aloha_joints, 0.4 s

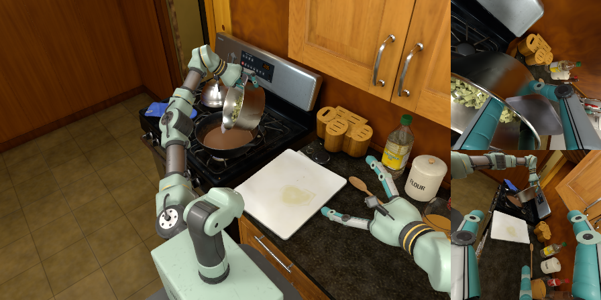R joints 88 49 -20 125 -91 87 -104, 348 -111 465, 29 91 -31, 95 -27 13, 142, tips 0 -82 147, 71 41 147, -71 41 147. L joints 113 60 -79 40 -104 103 -76, 606 566 334, 65 -35 -67, 59 -31 74, 0, tips 0 14 145, 5 0 147, -4 0 147. Torso joints 377. Camera -143 -381 1061, 40 65 -65, 80 -59 -9
[1.969, 1.052, -1.372, 0.696, -1.812, 1.792, -1.327, 0.00, 0.000, 0.014, 0.145, 0.005, 0.000, 0.147, -0.004, 0.000, 0.147, 1.540, 0.856, -0.354, 2.181, -1.596, 1.522, -1.814, 1.00, 0.000, -0.082, 0.147, 0.071, 0.041, 0.147, -0.071, 0.041, 0.147, 0.377]

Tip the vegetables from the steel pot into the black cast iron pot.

[1.803, 1.193, -1.167, 0.816, -1.660, 1.496, -1.178, 0.27, 0.000, -0.011, 0.129, -0.030, 0.017, 0.114, 0.031, 0.018, 0.113, 1.523, 0.863, -0.345, 2.194, -1.592, 1.515, -1.815, 1.00, 0.000, -0.082, 0.147, 0.071, 0.041, 0.147, -0.071, 0.041, 0.147, 0.381]
